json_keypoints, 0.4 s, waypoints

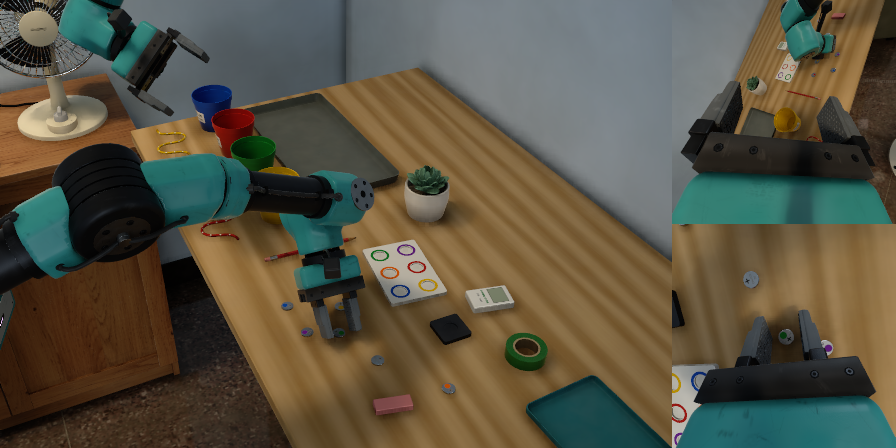R 727 -22 22, 16 -62 -76, -97 -26 1, 36. L 505 269 313, 77 -52 -36, -61 -46 -64, 94. Camera 629 -893 871, 8 80 -60, 99 -11 -1
{"right": {"points": [707.4, 53.4, 114.0, 753.6, -14.4, 22.1, 700.0, -28.7, 22.4]}, "left": {"points": [411.6, 331.7, 356.1, 469.9, 242.5, 276.7, 539.2, 295.5, 350.0]}}

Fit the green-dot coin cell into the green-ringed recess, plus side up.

{"right": {"points": [707.2, 53.3, 113.7, 744.9, -16.8, 21.9, 708.6, -26.5, 22.0]}}
